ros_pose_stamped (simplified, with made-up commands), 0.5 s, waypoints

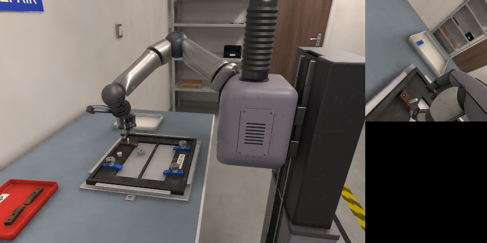R 458 -176 60, 0 1 -100, 0 -100 -1, 15, tips 13 20 104, 12 59 105, 6 37 62, -9 34 55. Base. Camera 124 589 458, 15 -91 -40, -99 -16 0
pose: {position: {x: 0.4579, y: -0.1755, z: 0.0601}, orientation: {x: -1.000, y: -0.001, z: 0.000, w: 0.004}}
gripper: {position: 0.0155}
thumb: {thumb_x: 0.0126, thumb_y: 0.0195, thumb_z: 0.1042}
index: {index_x: 0.0123, index_y: 0.0586, index_z: 0.1051}
middle: {middle_x: 0.0057, middle_y: 0.0367, middle_z: 0.0621}
ring: {ring_x: -0.0085, ring_y: 0.0338, ring_z: 0.0552}
base: {forward: 0.0000, left: 0.0000, turn_left: 0.000}

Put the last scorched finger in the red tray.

pose: {position: {x: 0.4572, y: -0.1837, z: 0.0212}, orientation: {x: -1.000, y: 0.005, z: 0.000, w: 0.003}}
gripper: {position: 0.0156}
thumb: {thumb_x: 0.0133, thumb_y: 0.0196, thumb_z: 0.1041}
index: {index_x: 0.0122, index_y: 0.0583, index_z: 0.1051}
middle: {middle_x: 0.0056, middle_y: 0.0368, middle_z: 0.0623}
ring: {ring_x: -0.0085, ring_y: 0.0341, ring_z: 0.0554}
